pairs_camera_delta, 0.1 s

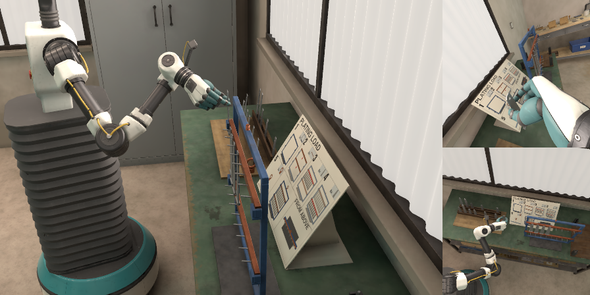R 16 -149 1431, 85 42 32, 10 48 -87, 8, tips 15 30 124, 16 63 125, 7 43 67, -10 41 60, -21 41 54. Base. Camera 1681, -3 -87 -49

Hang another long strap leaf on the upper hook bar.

position x=+0 y=+0 z=+0 rotation rx=+0.1 ry=+0.0 rz=+0.0 grip=-8 thumb thumb_x=+0 thumb_y=+4 thumb_z=-1 index index_x=+1 index_y=-4 index_z=-1 middle middle_x=+0 middle_y=+0 middle_z=+0 ring ring_x=+0 ring_y=+0 ring_z=+0 little little_x=+0 little_y=+0 little_z=+0 | base forward=-29 left=-29 turn_left=+0.0
